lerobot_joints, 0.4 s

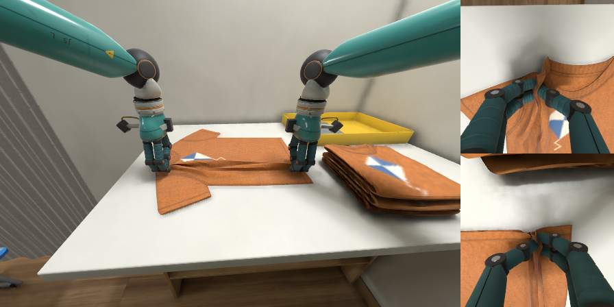R joints 82 42 -83 68 90 -74 -138, 551 -182 816, -2 0 -100, -100 -1 2, 0, tips 0 -6 142, 12 7 144, -12 7 144. L joints 89 43 -96 68 -81 66 43, 552 182 817, -2 -1 -100, 100 1 -2, 1, tips 0 8 142, 12 -9 144, -12 -10 145. Torso joints 481. Base. Head 0 30. Camera 198 0 1060, 87 0 -50, 0 -100 0
{"right_j1.pos": 81.9, "right_j2.pos": 42.2, "right_j3.pos": -82.8, "right_j4.pos": 67.9, "right_j5.pos": 89.8, "right_j6.pos": -73.6, "right_j7.pos": -138.3, "right_grip.pos": 0, "right_thumb_x.pos": 0.0, "right_thumb_y.pos": -6.0, "right_thumb_z.pos": 142.0, "right_index_x.pos": 11.5, "right_index_y.pos": 6.9, "right_index_z.pos": 144.1, "right_middle_x.pos": -11.5, "right_middle_y.pos": 7.4, "right_middle_z.pos": 144.0, "left_j1.pos": 88.9, "left_j2.pos": 42.6, "left_j3.pos": -95.9, "left_j4.pos": 68.4, "left_j5.pos": -80.6, "left_j6.pos": 66.1, "left_j7.pos": 42.7, "left_grip.pos": 1, "left_thumb_x.pos": 0.0, "left_thumb_y.pos": 8.3, "left_thumb_z.pos": 142.2, "left_index_x.pos": 11.5, "left_index_y.pos": -9.2, "left_index_z.pos": 144.3, "left_middle_x.pos": -11.5, "left_middle_y.pos": -10.5, "left_middle_z.pos": 144.7, "t1.pos": 480.5, "forward.pos": 0.0, "left.pos": 0.0, "turn_left.pos": 0.0, "pan.pos": 0.0, "tilt.pos": 30.0}

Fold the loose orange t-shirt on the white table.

{"right_j1.pos": 83.4, "right_j2.pos": 42.8, "right_j3.pos": -84.3, "right_j4.pos": 68.6, "right_j5.pos": 91.2, "right_j6.pos": -73.2, "right_j7.pos": -137.9, "right_grip.pos": 0, "right_thumb_x.pos": 0.0, "right_thumb_y.pos": 11.5, "right_thumb_z.pos": 132.7, "right_index_x.pos": 11.5, "right_index_y.pos": -8.1, "right_index_z.pos": 137.5, "right_middle_x.pos": -11.5, "right_middle_y.pos": -5.7, "right_middle_z.pos": 137.9, "left_j1.pos": 89.6, "left_j2.pos": 43.2, "left_j3.pos": -95.8, "left_j4.pos": 69.3, "left_j5.pos": -80.6, "left_j6.pos": 66.5, "left_j7.pos": 43.1, "left_grip.pos": 0, "left_thumb_x.pos": 0.0, "left_thumb_y.pos": -9.7, "left_thumb_z.pos": 133.3, "left_index_x.pos": 11.5, "left_index_y.pos": 6.2, "left_index_z.pos": 138.1, "left_middle_x.pos": -11.5, "left_middle_y.pos": 5.7, "left_middle_z.pos": 138.0, "t1.pos": 479.6, "forward.pos": 0.0, "left.pos": 0.0, "turn_left.pos": 0.0, "pan.pos": 0.0, "tilt.pos": 30.0}
